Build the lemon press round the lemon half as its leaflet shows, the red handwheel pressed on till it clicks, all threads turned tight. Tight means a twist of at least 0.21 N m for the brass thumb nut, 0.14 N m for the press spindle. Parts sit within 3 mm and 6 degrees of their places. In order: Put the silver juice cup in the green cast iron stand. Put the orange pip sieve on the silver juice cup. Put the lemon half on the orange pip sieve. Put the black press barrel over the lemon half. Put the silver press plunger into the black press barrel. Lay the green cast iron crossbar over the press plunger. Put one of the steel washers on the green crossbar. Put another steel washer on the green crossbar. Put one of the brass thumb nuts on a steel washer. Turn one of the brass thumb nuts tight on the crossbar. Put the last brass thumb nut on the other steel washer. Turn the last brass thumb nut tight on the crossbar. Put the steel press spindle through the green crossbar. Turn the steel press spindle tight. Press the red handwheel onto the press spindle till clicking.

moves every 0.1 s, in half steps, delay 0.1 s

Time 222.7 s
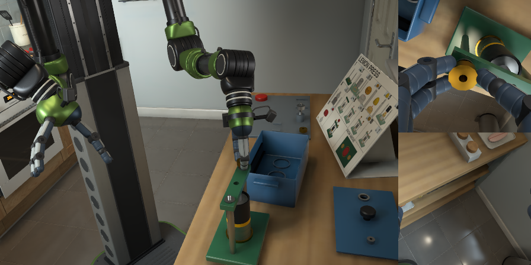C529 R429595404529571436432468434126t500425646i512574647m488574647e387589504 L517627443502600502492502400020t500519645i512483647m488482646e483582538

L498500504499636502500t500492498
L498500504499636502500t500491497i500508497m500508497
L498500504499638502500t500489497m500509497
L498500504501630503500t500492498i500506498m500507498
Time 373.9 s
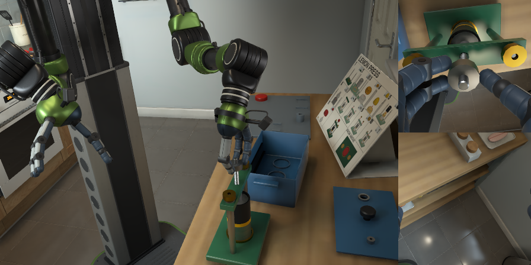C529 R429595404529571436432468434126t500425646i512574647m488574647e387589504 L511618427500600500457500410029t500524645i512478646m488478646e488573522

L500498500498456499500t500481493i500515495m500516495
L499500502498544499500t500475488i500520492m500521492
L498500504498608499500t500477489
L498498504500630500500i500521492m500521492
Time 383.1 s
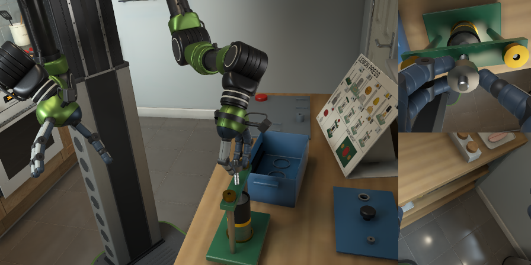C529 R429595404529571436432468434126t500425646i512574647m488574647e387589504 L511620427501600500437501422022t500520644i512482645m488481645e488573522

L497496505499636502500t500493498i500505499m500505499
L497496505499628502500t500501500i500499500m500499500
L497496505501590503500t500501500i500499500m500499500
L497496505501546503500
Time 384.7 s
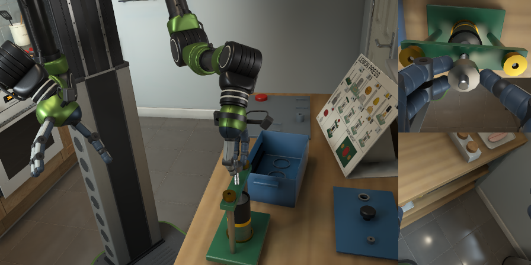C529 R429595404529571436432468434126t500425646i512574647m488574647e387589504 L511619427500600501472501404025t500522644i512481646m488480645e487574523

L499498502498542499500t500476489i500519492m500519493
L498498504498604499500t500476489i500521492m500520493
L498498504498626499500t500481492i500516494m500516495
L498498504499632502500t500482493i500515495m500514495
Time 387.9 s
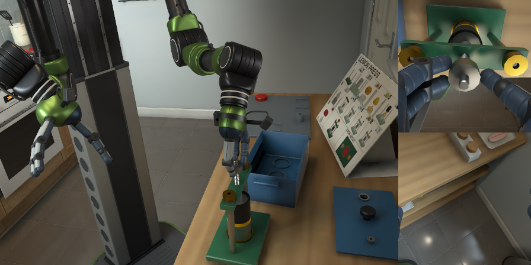C529 R429595404529571436432468434126t500425646i512574647m488574647e387589504 L511620427500600501472501404029t500524645i512479646m488478646e487574524

L500498500496542498500t500478491i500519493m500518494
L499498502498604499500t500474488i500522491m500521492
L499498502497626501500t500476489m500519492
L498496504499632502500t500478491i500519493m500517494
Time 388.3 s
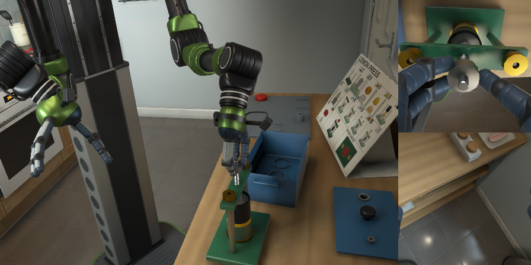C529 R429595404529571436432468434126t500425646i512574647m488574647e387589504 L511620427501600500452500412022t500521644i512482646m488481646e487574524

L498496504499634502500t500483493i500515495m500514495
L498496504499634502500t500494498i500505499m500505499
L498496504499626502500t500501500i500499500m500499500
L495496504499588502500t500502500i500498500m500498500
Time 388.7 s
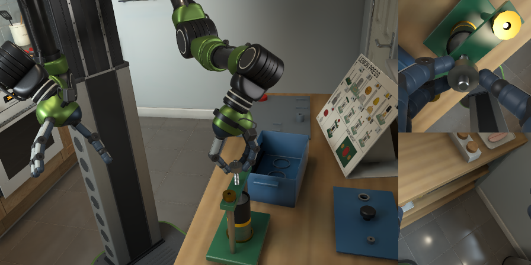C529 R429595404529571436432468434126t500425646i512574647m488574647e387589504 L511620427500600499401500483024t500522644i512481646m488481646e494562511

L496496503501546503500
hold
hold
Li500501499
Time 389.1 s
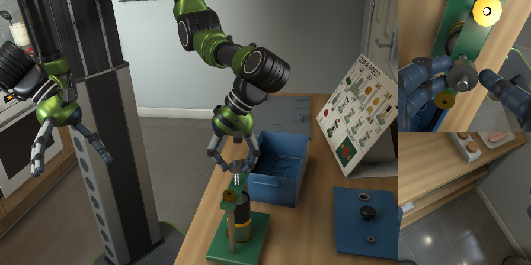C529 R429595404529571436432468434126t500425646i512574647m488574647e387589504 L511620427499600499400499503028t500523644i512478646m488478646e495559507

L498498504500492500500t500498500i500502499m500502499
L501498503500454500500
L501498503500412500500
L501498503500382500500
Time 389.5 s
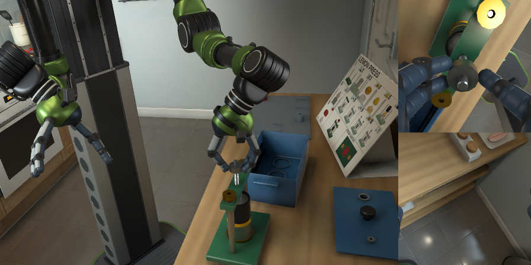C529 R429595404529571436432468434126t500425646i512574647m488574647e387589504 L511620427499600500401499488026t500522644i512479646m488478646e495560508

L500498504498372499500m500502500
L501498503498370499500m500503500
L499498502498370499500t500501501i500500501m500500501
L502498501498370499500t500496500i500503500m500502500
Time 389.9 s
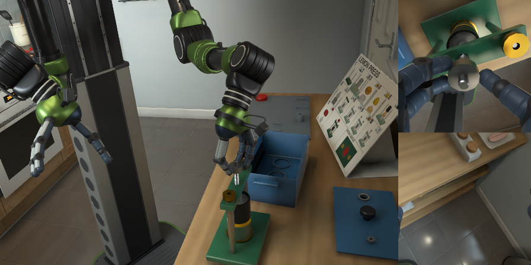C529 R429595404529571436432468434126t500425646i512574647m488574647e387589504 L511620427500600500437500422026t500523644i512479646m488479646e490571520

L500500500498384499500t500489497i500508498m500507498
L500500500498458499500t500480492i500515495m500515495
L499500502498542499500t500476488i500519492m500520492
L498500504498604499500t500478490
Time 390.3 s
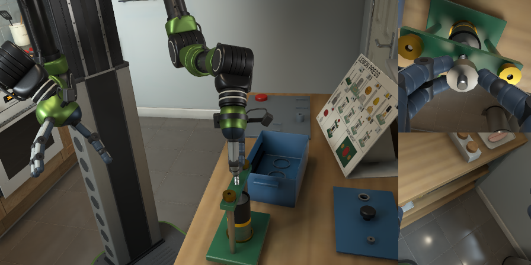C529 R429595404529571436432468434126t500425646i512574647m488574647e387589504 L511620427501600500476500403022t500520644i512481646m488480646e485575525

L497498505500626500500t500477490i500520493m500520493
L497498505499632502500m500520493
L497498505499632502500t500479491i500518493m500519493
L497498505499632502500t500482493i500515495m500515495
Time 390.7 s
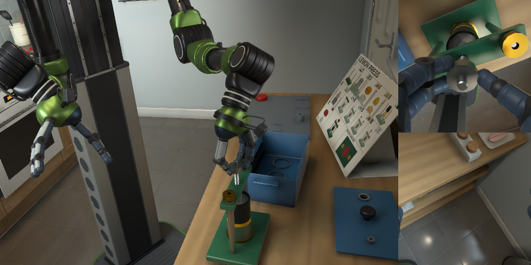C529 R429595404529571436432468434126t500425646i512574647m488574647e387589504 L511620427501600500421500439022t500520644i512481646m488480646e490571519

L497498505499618502500t500488496i500510497m500510497
L498498504501542503500t500496499i500504499m500504499
L500498504501458503500t500501500i500499500m500499500
L501498503499396502500t500502500i500498500m500498500
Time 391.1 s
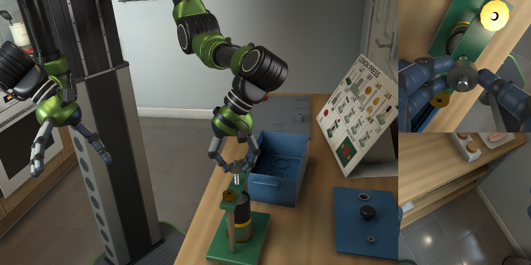C529 R429595404529571436432468434126t500425646i512574647m488574647e387589504 L511620427500600499402500479024t500521644i512481646m488479646e494563511

L501498503500374500500m500499500
L501498503500368500500
L499498502497368501500t500502501
L500498500497368501500t500497500i500503500m500503500
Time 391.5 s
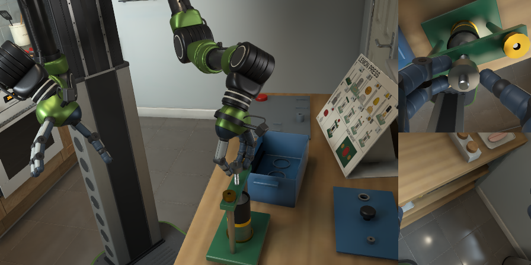C529 R429595404529571436432468434126t500425646i512574647m488574647e387589504 L511620427500600501436501423028t500523644i512479646m488478646e490571519

L502498501496384498500t500491498i500507498m500507498
L500496500498458499500t500482494i500514496m500514496
L499498502498542499500t500474488i500521492m500521492
L498498504498604499500t500478490i500518493m500518493
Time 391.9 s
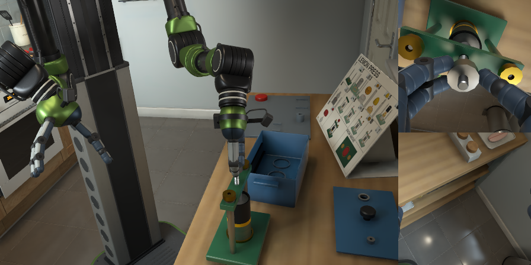C529 R429595404529571436432468434126t500425646i512574647m488574647e387589504 L511620427500600500483500402023t500521644i512481646m488480646e485576525

L498498504498626499500t500483493i500515495m500514495
L498498504497632501500t500484494
L498498504499632502500i500514496m500513496
L498496504499632502500t500485495i500513496m500512496
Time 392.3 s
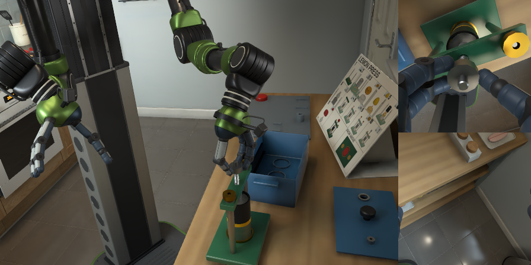C529 R429595404529571436432468434126t500425646i512574647m488574647e387589504 L511620427501600499421500439022t500520644i512481646m488481646e490571519

L498496504501618503500t500489496i500509497m500509497
L498496504501544503500t500496499i500503499m500503499
L499496502501458503500t500501500i500499500m500499500
L499498502500396500500t500502500i500498500m500498500
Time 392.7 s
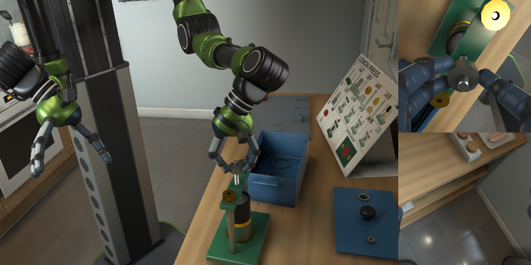C529 R429595404529571436432468434126t500425646i512574647m488574647e387589504 L511620427500600499402500479025t500522644i512480646m488479646e494563511

L501498503500374500500m500499500
L500498504498370499500
L499498502498370499500t500501501m500499500
L500498500498370499500i500499500
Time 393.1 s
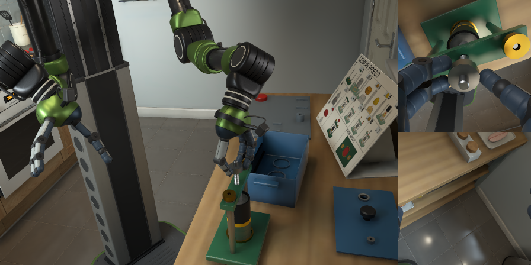C529 R429595404529571436432468434126t500425646i512574647m488574647e387589504 L511620427501600500445500417028t500524645i512479646m488478646e488573522

L501498498497384501500t500497500i500503500m500502500
L500498500497458501500t500487495i500511497m500511497
L498500504498542499500t500477490i500519494m500519494
L498500504499604497500t500475488i500522491m500522492
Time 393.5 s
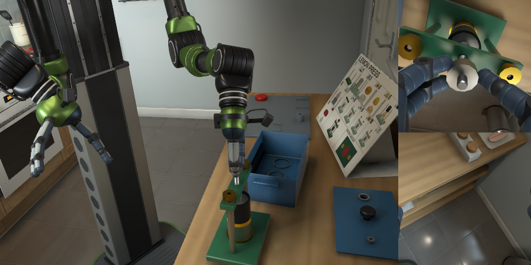C529 R429595404529571436432468434126t500425646i512574647m488574647e387589504 L511620427500600500483500401024t500520644i512480646m488479646e485576525

L498498504498626499500t500479490i500519492m500518493
L498498504499632502500t500478490i500520492m500519493
L497498505499632502500t500483493i500515495m500515495
L497498505499632502500t500494498i500505499m500505499
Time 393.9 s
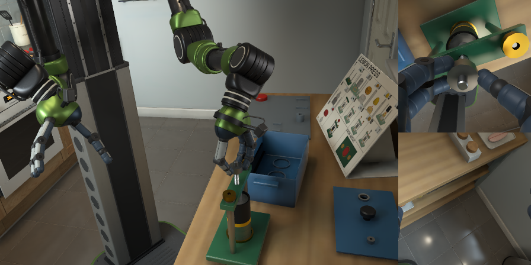C529 R429595404529571436432468434126t500425646i512574647m488574647e387589504 L511620427501600499421500439022t500520644i512481646m488480646e490571519

L497498505499626502500t500501500i500499500m500499500
L497496505501588503500t500502500i500498500m500498500
L497498505501546503500
L498498504
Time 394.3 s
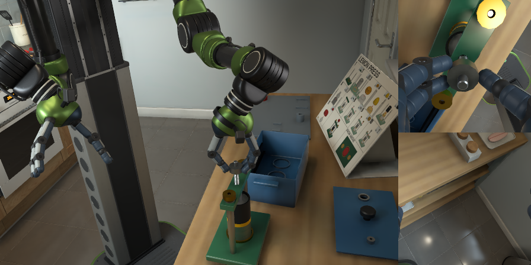C529 R429595404529571436432468434126t500425646i512574647m488574647e387589504 L511620427500600499400500500027t500522644i512478646m488478646e495560509

hold
hold
L500498504500460500500
L501498503501418498500
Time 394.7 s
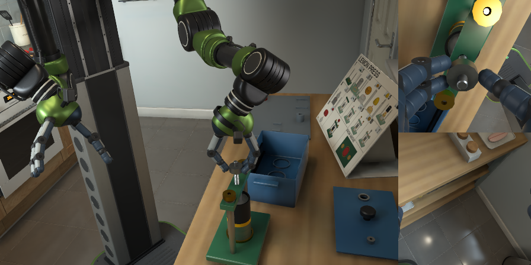C529 R429595404529571436432468434126t500425646i512574647m488574647e387589504 L511620427499600499400499502028t500522644i512478646m488478646e495559507

L501500503500388500500
L501498503500380500500t500499500
L501498503499378502500
L501498503497378501500t500503501i500499500m500499500
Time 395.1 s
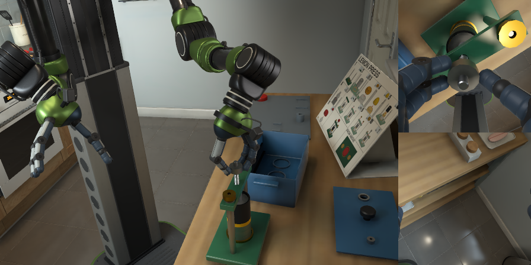C529 R429595404529571436432468434126t500425646i512574647m488574647e387589504 L511620427500600500419500441028t500523644i512478646m488478646e492568516

L500498500498380499500t500497500i500504499m500504499
L500498500498394499500t500489497i500510497m500509498
L499498502498462499500t500479492i500517494m500517495
L496498503498540499500t500476488i500520492m500521492
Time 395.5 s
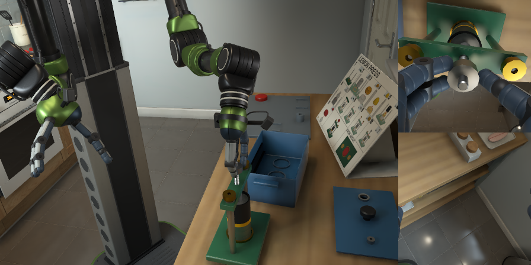C529 R429595404529571436432468434126t500425646i512574647m488574647e387589504 L511620427500600500476500403023t500521644i512481646m488480646e485575525

L498498504500596500500t500477489i500520492
L498498504500616500500t500475489i500521492m500521492
L497498505499622502500t500476489
L497498505499622502500t500478491i500519493m500520493
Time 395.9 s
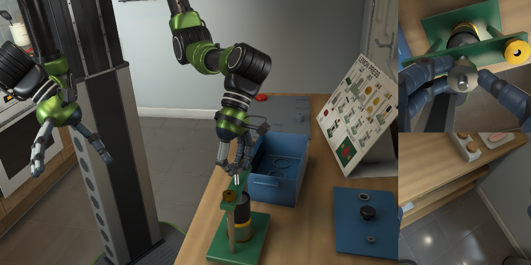C529 R429595404529571436432468434126t500425646i512574647m488574647e387589504 L511620427501600500430501429022t500520643i512482645m488480645e489572521

L497498505499622502500t500480492i500517494m500517494
L497496505499608502500t500486495i500512496m500512496
L497498505499538502500t500495499i500504499m500504499
L498498504501460503500t500501500i500499500m500499500
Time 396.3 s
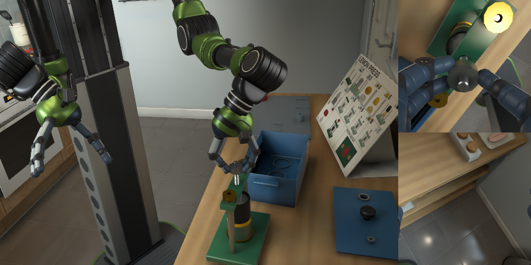C529 R429595404529571436432468434126t500425646i512574647m488574647e387589504 L511620427500600499400500490023t500520644i512481646m488480646e494562510

L500498504500404500500m500499500
L501498503500384500500
L501498503499378502500
L500498500497376501500t500502502i500499501m500499501
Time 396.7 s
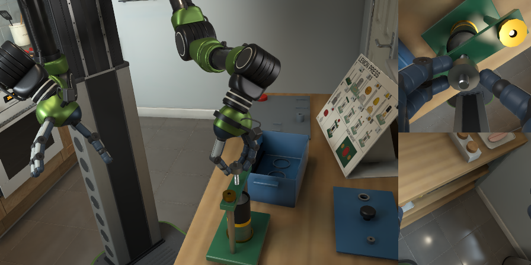C529 R429595404529571436432468434126t500425646i512574647m488574647e387589504 L511620427501600500419500442027t500523644i512479646m488478646e492568516

L500498500497378501500t500498500i500503500m500502500
L500498500498392499500t500491497i500508498m500507498
L500498500498460499500t500481493i500515495m500515495
L499498502498538499500t500475488i500521491m500520492
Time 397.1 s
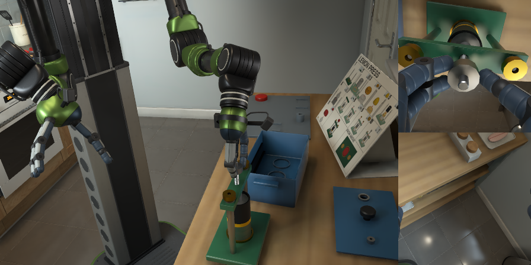C529 R429595404529571436432468434126t500425646i512574647m488574647e387589504 L511621427500600500475500403024t500522644i512481646m488480646e486575524

L499496502498596499500
L498496504498616499500t500480492i500518494m500516495
L498496504497622501500t500481493
L498496504499622502500t500480492i500518493
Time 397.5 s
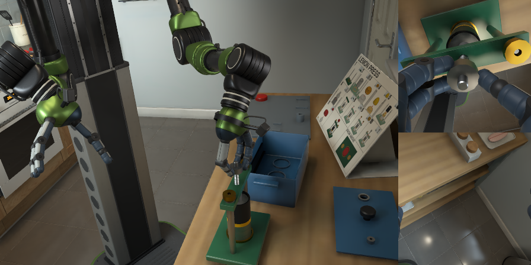C529 R429595404529571436432468434126t500425646i512574647m488574647e387589504 L511621427501600500424501435022t500520644i512481646m488481646e490570519

L498496504499622502500t500481493
L498496504499610502500t500487495i500512496m500511496
L498496504499540502500t500495499i500504499m500504499
L499496502499462502500t500501500i500499500m500499500
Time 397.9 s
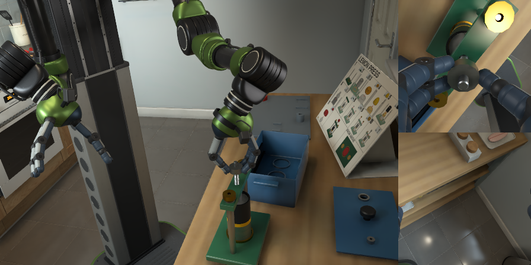C529 R429595404529571436432468434126t500425646i512574647m488574647e387589504 L511621427500600499401500490023t500521644i512481646m488481646e494562511

L499496502499404502500t500502500i500498500m500498500
L499496502499384502500
L501498503499380502500
L501500503500380500500t500501501i500498500m500499500
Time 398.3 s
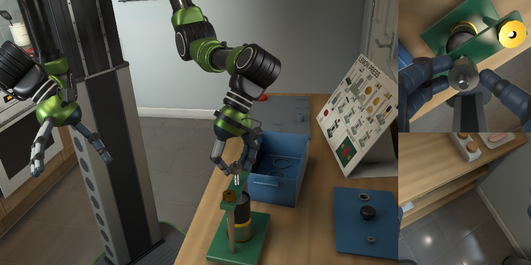C529 R429595404529571436432468434126t500425646i512574647m488574647e387589504 L511620427500600499419500441028t500523644i512479646m488478646e492568516

L502500501500380500500t500499501i500502500m500501500
L500498500498392499500t500493499i500507499m500506499
L499498502498460499500t500483494i500515495m500514496
L496498503498540499500t500474488i500521492m500521492
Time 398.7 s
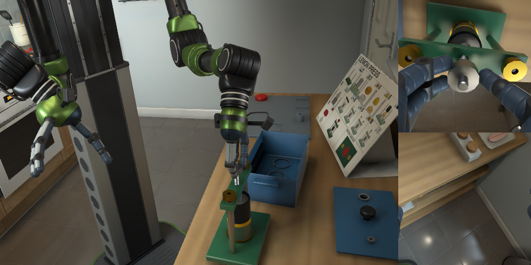C529 R429595404529571436432468434126t500425646i512574647m488574647e387589504 L511621427500600500476500403024t500521644i512481646m488479646e485575525

L496498503498596499500t500477489
L496498503500618500500t500477490m500520493
L497498505499622502500t500479491i500518493m500519493
L497498505499622502500t500484494i500514495m500514495
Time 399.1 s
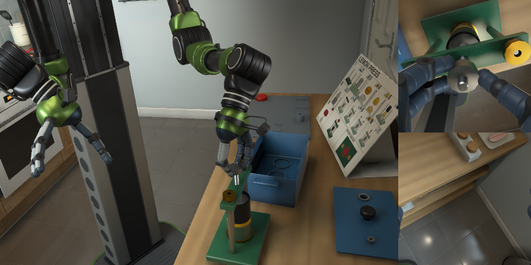C529 R429595404529571436432468434126t500425646i512574647m488574647e387589504 L511621427501600500429501429022t500520644i512482646m488480646e489572521

L497498505499620502500t500494498i500505499m500505499
L497496505499614502500t500501500i500499500m500499500
L497496505501580503500t500502500i500498500m500498500
L497496505
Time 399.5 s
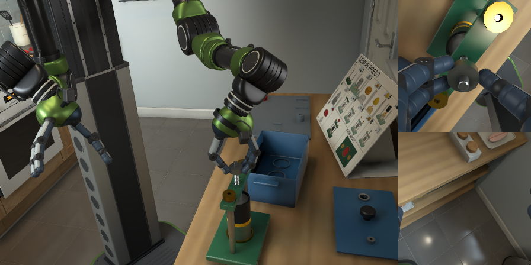C529 R429595404529571436432468434126t500425646i512574647m488574647e387589504 L511621427500600499400500493025t500522644i512480646m488479646e494562510

hold
L498498504500502500500
hold
L499498502500492500500i500502499
L500498500500454500500t500499500
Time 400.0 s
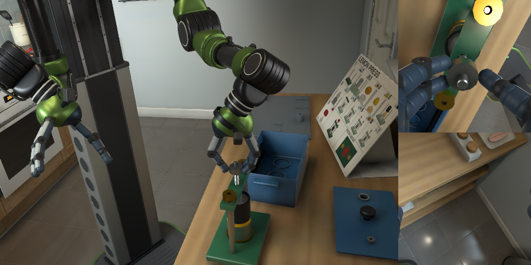C529 R429595404529571436432468434126t500425646i512574647m488574647e387589504 L511621428499600499400499503028t500523644i512478646m488478646e495559507

L502498501500410500500i500503499
L501500503498378499500
L500498504498368499500t500499500
L501498503498364499500
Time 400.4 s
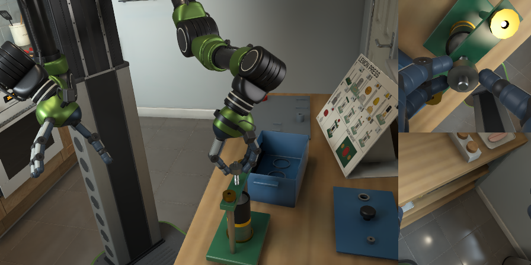C529 R429595404529571436432468434126t500425646i512574647m488574647e387589504 L511621427500600500408500461027t500523644i512480646m488478646e493566514

L501498503498364499500t500498500
L502498501498364499500t500498499
L502498501496372498500t500497499
L501498498496410498500
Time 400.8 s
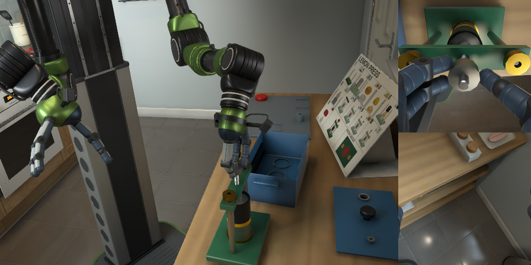C529 R429595404529571436432468434126t500425646i512574647m488574647e387589504 L511621427500600501466501406027t500523644i512480646m488478646e486575524

L500498500496454498500
hold
Lt500498500i500502500m500502500
Lt500488496i500510497m500510497
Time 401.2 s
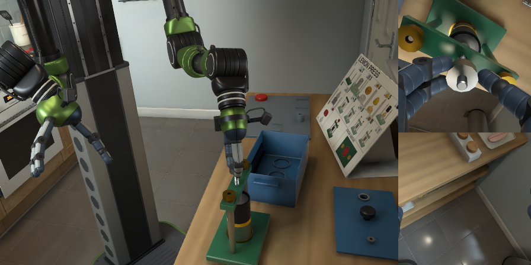C529 R429595404529571436432468434126t500425646i512574647m488574647e387589504 L511621427501600499506499400026t500522644i512479646m488477646e483577526

L499498502500506500500t500482493i500515495m500515495
L498498504500538500500
L498498504500570500500t500483494i500516495m500515496
L498498504500564500500t500481493i500517494m500516495
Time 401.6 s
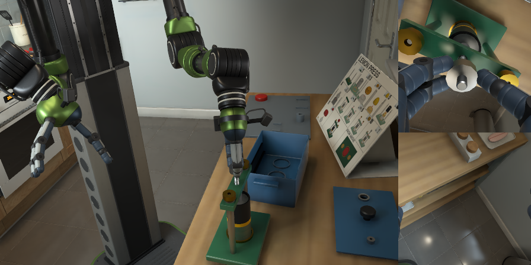C529 R429595404529571436432468434126t500425646i512574647m488574647e387589504 L511621427501600500494500400023t500520643i512480646m488479645e483576526

Lt500479491i500519493m500518494
L499498502497512501500t500476489i500521492m500520493
Li500522492
hold
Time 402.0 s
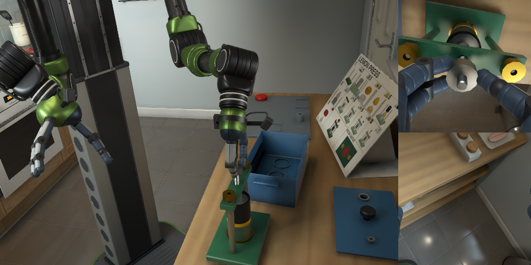C529 R429595404529571436432468434126t500425646i512574647m488574647e387589504 L511621427501600499472499404022t500519644i512480646m488480646e486575525

L501498503500508500500
L498498504500544500500
L498498504500578500500
L498498504500572500500
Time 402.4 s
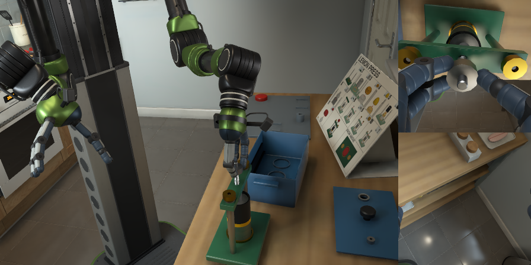C529 R429595404529571436432468434126t500425646i512574647m488574647e387589504 L511621427501600499459500409022t500519644i512481646m488480646e486575524

hold
hold
hold
hold
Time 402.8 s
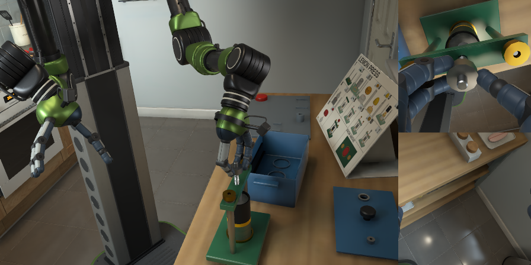C529 R429595404529571436432468434126t500425646i512574647m488574647e387589504 L511621427500600499439500421022t500519644i512481646m488481646e489572521

Lt500481492i500517494m500514495
Lt500493498i500506499m500505499
Lt500501500i500499500m500499500
Lt500502500i500498500m500498500
Lt500503500i500497500m500497500
Lt500503500i500496500m500496500
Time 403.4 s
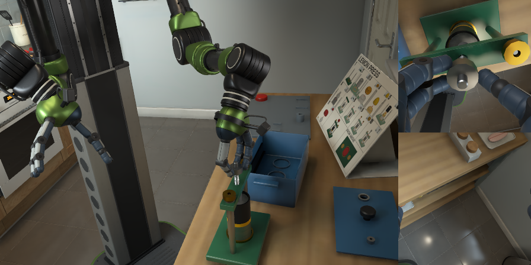C529 R429595404529571436432468434126t500425646i512574647m488574647e387589504 L511621427500600499439500421026t500522644i512479647m488479646e489572521

L499498502500502500500t500506501i500494500m500494500
hold
hold
hold
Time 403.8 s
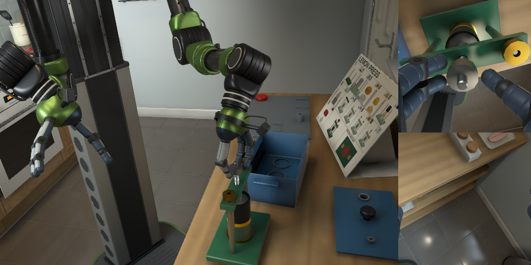C529 R429595404529571436432468434126t500425646i512574647m488574647e387589504 L511621427500600499438500422036t500527645i512474647m488473646e489572521

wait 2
L500480504
L500462504498500499500
L502448505494500499500
L503448513487500495500t500505500i500495500m500496500
